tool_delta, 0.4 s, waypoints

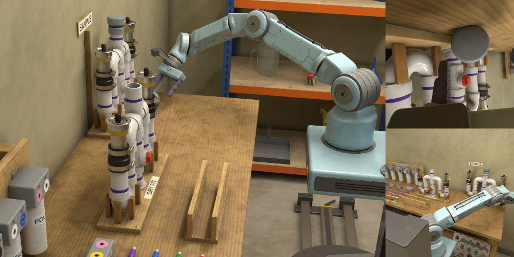R -110 842 2161, -56 64 -52, 73 9 -68, 72. Base. Camera 903, 1 42 91, 100 -3 0

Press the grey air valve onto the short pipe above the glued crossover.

R499499517 B500500500
